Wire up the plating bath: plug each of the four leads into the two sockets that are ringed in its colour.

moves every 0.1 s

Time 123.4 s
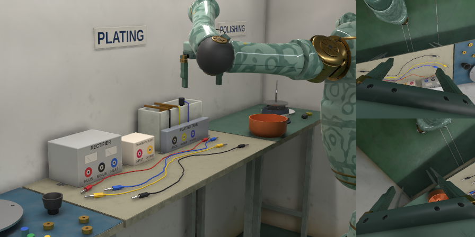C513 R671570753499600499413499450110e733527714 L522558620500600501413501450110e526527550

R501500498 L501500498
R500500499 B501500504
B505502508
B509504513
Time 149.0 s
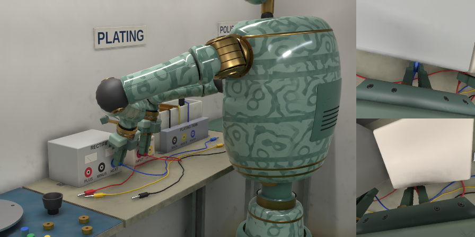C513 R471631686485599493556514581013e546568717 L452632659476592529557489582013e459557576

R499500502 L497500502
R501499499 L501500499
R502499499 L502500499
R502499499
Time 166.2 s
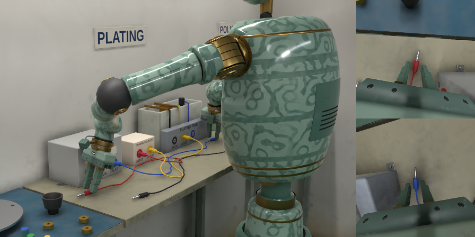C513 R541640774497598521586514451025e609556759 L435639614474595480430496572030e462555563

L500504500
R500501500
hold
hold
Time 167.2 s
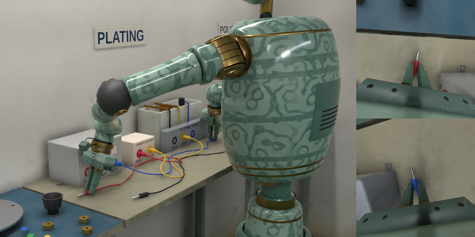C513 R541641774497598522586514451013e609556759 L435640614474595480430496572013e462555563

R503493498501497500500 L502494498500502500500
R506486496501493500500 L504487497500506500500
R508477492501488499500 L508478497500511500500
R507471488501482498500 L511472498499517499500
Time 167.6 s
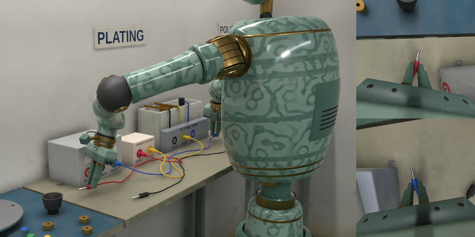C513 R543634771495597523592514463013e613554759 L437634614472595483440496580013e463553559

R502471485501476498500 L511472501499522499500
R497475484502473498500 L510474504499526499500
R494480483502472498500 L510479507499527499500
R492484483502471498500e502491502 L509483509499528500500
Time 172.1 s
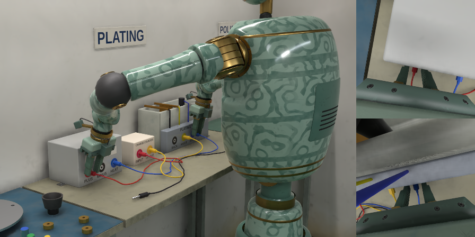C513 R522632760482598504557507582030e601553759 L434631634474595519557499582031e462550559

R500499500
L500500500
hold
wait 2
R503494499501504501500 L502495499500498500500
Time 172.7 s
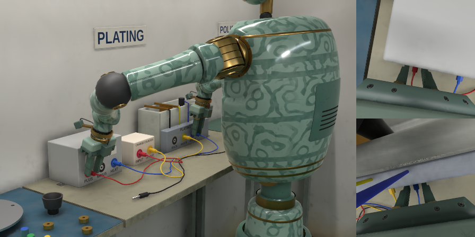C513 R522631760482598504557507582030e601553759 L434631634474595519557499582031e462551559

R506487497501509501500 L504491497500496500500
R511480494502516501500e510486504 L507485495500493501500
R516476492502523501500 L510481493500490501500
R521479492503528501500 L515479490500486501500
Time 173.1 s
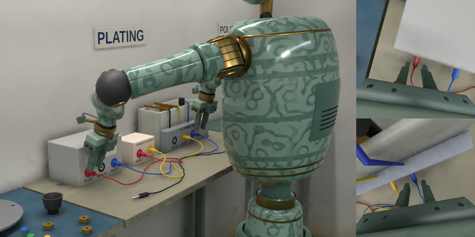C513 R527624758482598511574506567030e605548761 L437625632471594516549500587031e463548557

R525485493503530501500 L522480488500482501500
R526490494503530501500 L527485485500479501500
R527493494503531500500 L529490484500478501500
R527496494504531500500 L530495484500477501500
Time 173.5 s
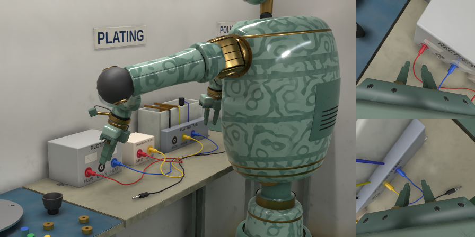C513 R538619755489597522596505529030e611545761 L447619626466594508522500598031e464546553

R528498494504531499500 L530498484500477501500
R528500494503531499500 L531501484500478501500e498501504
R527502493503531499500 L531503484500478501500
R527504494503531498500 L530506484499477501500
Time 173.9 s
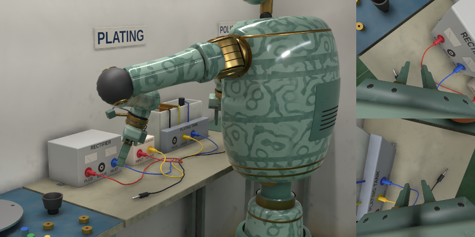C513 R549619753501595530599504484030e613545761 L460619619464593497488499599031e464547554

R527506494503531497500 L529509484499477501500
R527508494502531497500 L529511485500478501500
R526510493502530497500e499498501 L528512486500479501500
R526513493502529497500 L524514488499482500500
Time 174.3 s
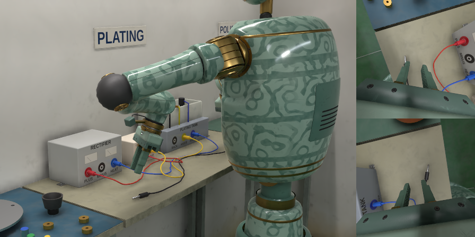C513 R561622750519594529581501442030e613545761 L472623613466593485457499590031e463552558

R524515494501527497500 L517515491499487500500
R517516496501520498500 L510514494500492500500
R509514498501511499500 L505511497
R503508499 L502506499500499500500
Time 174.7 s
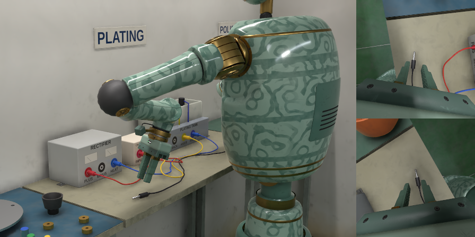C513 R568629748530593523561500421030e613547761 L478629610469593480445500584031e463556561

R501503499
hold
hold
R501505500 L501505499500497500500
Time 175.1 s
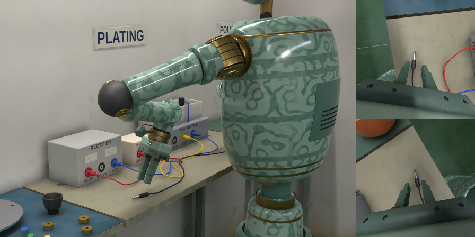C513 R568630748530593523560500420030e613547761 L478629610469593479445500583031e463556561

R502512500500499500500 L501511499500494500500
R503519500 L502518499500493500500
R502522499499499500500 L502523499500493500500
R501519499 L501520499
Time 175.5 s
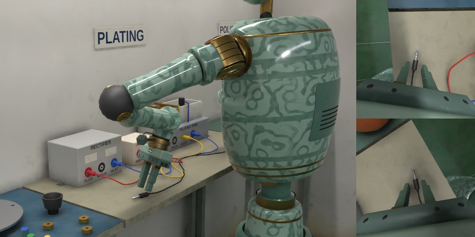C513 R569637748530593523561500421030e612551760 L478637610471593476437500578031e464560563

R500513500 L500514499
R501507500 L500507499
L501502500
hold
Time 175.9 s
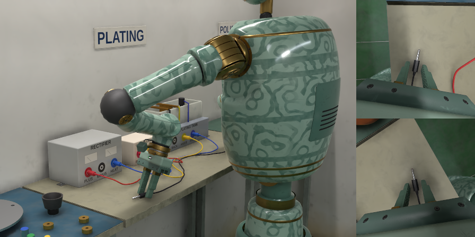C513 R570641748530593523562500421030e611553760 L478641610471593476436500577031e464562564

hold
R500499499500500500470 L500499500500500500469
hold
hold
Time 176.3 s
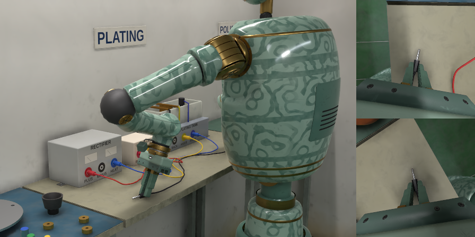C513 R569641748530593523562500421012e611553760 L478641610471593476436500577013e464562564

R500500500
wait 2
R500493500500496500500 L500495500500502500500
R499484500500491500500 L500489500500504500500
R494475498501484500500 L499481501500508500500
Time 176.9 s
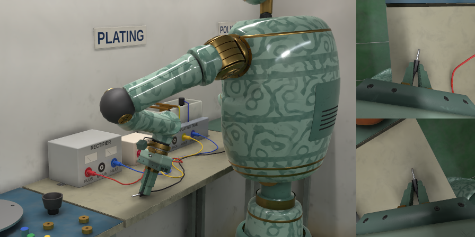C513 R569638748528593524566500425012e612552760 L478638610471593477439500579013e464561563

R486471494500477500500 L496475504500513500500
R475473490500472500500 L491473511500518500500
R467479486500470500500 L486474517500522500500
R462483484500469500500 L483478521500524500500
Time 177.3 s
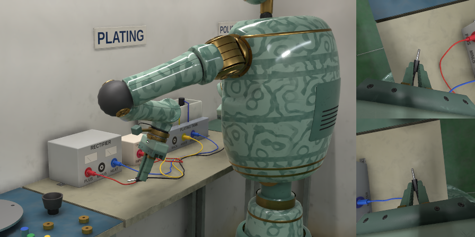C513 R560627744516593533590500456012e608549761 L475627614466593485461500592013e463555561

R461485483500469500500 L482482522500524500500
R462488482500469500500 L482486522500524500500
R463491483500469500500 L483490522500524500500
R464495483500469500500 L483494521500525500500
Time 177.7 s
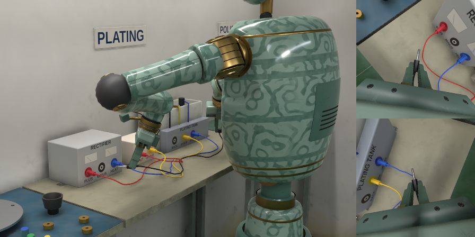C513 R543622737500593537600499502012e597549760 L467621624463593498496500600013e462551560

R465498483500469501500 L484499520500525500500
R467502483500469501500e484504496 L485504519500525500500
R468505483500469501500 L486508518500524500500
R468509484500469500500 L487513518501524500500e500499500
